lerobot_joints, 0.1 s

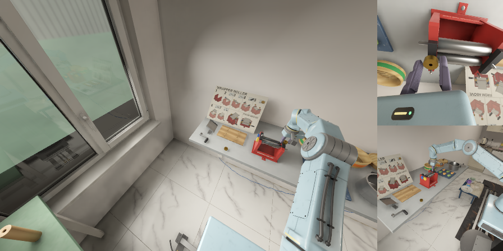R joints 6 63 10 49 -33 82 -42, 754 -31 145, 0 0 -100, -35 94 0, 35. Torso joints 575. Base. Camera 12 226 749, 64 37 -67, 50 -87 0
{"j1.pos": 6.4, "j2.pos": 63.1, "j3.pos": 10.4, "j4.pos": 48.5, "j5.pos": -33.4, "j6.pos": 81.7, "j7.pos": -41.6, "grip.pos": 49, "t1.pos": 575.2, "forward.pos": 0.0, "left.pos": 0.0, "turn_left.pos": 0.0}

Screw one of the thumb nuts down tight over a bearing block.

{"j1.pos": 8.8, "j2.pos": 62.0, "j3.pos": 15.2, "j4.pos": 51.7, "j5.pos": -37.3, "j6.pos": 80.1, "j7.pos": -66.1, "grip.pos": 49, "t1.pos": 575.2, "forward.pos": 0.0, "left.pos": 0.0, "turn_left.pos": 0.0}
